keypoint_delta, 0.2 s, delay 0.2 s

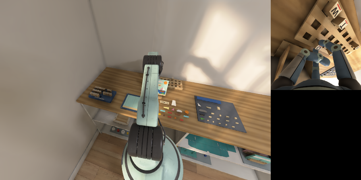R 224 676 791, 26 96 -2, 96 -26 -6, 26, tips 0 28 102, 16 9 150, -14 7 150. Base. Head -73 46. Camera 728, 0 72 70, 100 0 0

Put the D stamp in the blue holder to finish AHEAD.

R488451502515497500487505506t500500499i496499499m504499499 E500500
